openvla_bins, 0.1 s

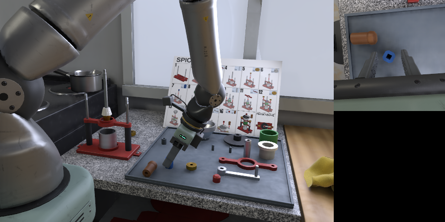R 10 134 826, -44 80 40, 29 -29 91, 45. Camera 414, 1 -95 -30

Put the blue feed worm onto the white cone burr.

128 129 128 127 128 129 104
